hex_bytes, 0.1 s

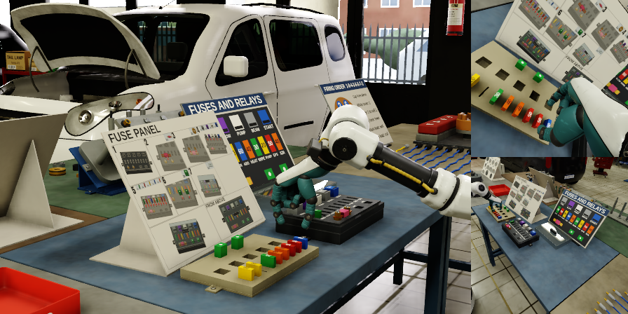R 118 369 1245, 0 100 0, -83 0 56, 24, tips 15 20 124, 15 75 125, 7 43 74, -10 40 66, -21 39 59. Base. Camera 457, 0 19 98, 100 -1 0

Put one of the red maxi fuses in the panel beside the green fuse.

8297FB890800800800BEE800800800800800800800800800800800800800800800800800800
